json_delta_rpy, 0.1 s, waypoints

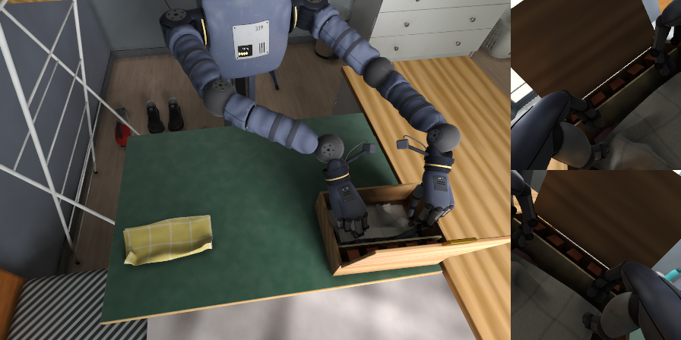R 769 74 87, 25 12 -96, 97 -3 24, 22, tips 15 28 125, 23 65 125, 6 65 125, -10 40 66, -22 39 59. L 800 238 88, 18 -21 -96, -90 36 -25, 21, tips 15 -29 125, 24 -65 126, 6 -65 125, -10 -40 66, -21 -39 60. Base. Camera 997 -274 799, -55 18 -82, 31 95 0

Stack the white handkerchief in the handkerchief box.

{"right": {"position": {"x": -20.6, "y": 1.4, "z": 40.0}, "rotation": {"roll": 0.1, "pitch": -0.5, "yaw": 0.1}, "grip": 0.25, "thumb": {"thumb_x": 0.0, "thumb_y": -1.6, "thumb_z": 0.0}, "index": {"index_x": 0.0, "index_y": -1.0, "index_z": 0.0}, "middle": {"middle_x": 0.0, "middle_y": 1.0, "middle_z": 0.0}, "ring": {"ring_x": -0.1, "ring_y": 0.0, "ring_z": -0.4}, "little": {"little_x": 0.2, "little_y": 0.0, "little_z": 0.1}}, "left": {"position": {"x": -14.3, "y": 4.6, "z": 40.0}, "grip": 0.25, "thumb": {"thumb_x": 0.0, "thumb_y": 1.6, "thumb_z": 0.0}, "index": {"index_x": 0.0, "index_y": -1.6, "index_z": 0.0}, "middle": {"middle_x": 0.0, "middle_y": -0.8, "middle_z": 0.0}, "ring": {"ring_x": -0.1, "ring_y": 0.1, "ring_z": -0.1}, "little": {"little_x": 0.3, "little_y": 0.0, "little_z": 0.0}}}
